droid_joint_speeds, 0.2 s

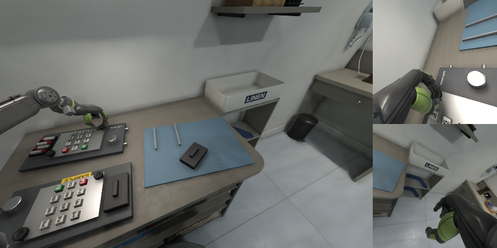R joints 136 90 -95 122 93 -94 32, 350 -383 236, -1 0 -100, 100 0 -1, 28, tips 15 17 124, 15 77 125, 6 43 74, -10 40 66, -21 39 60. L joints 91 80 -92 80 107 -55 -27, 498 494 47, -1 -1 -100, -93 38 0, 18, tips 16 -30 124, 24 -64 125, 5 -63 125, -10 -41 57, -22 -41 52. Torso joints 291. Base. Head 10 41. Camera 103 16 468, 75 13 -65, 18 -98 0

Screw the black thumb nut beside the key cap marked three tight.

[0.01, 0.00, 0.00, 0.00, 0.00, 0.00, 0.00, 0.70, 0.000, 0.000, 0.000, 0.000, 0.000, 0.000, 0.000, 0.000, 0.000, 0.000, 0.000, 0.000, 0.000, 0.000, 0.000, -0.20, -0.47, 0.23, -1.07, 1.06, -0.98, -2.35, 0.97, -0.005, 0.017, 0.011, -0.002, -0.010, 0.006, -0.001, -0.011, 0.006, -0.004, -0.007, -0.005, -0.002, -0.006, -0.006, 0.000, 0.000, 0.000, 0.00, 0.00, 0.00]
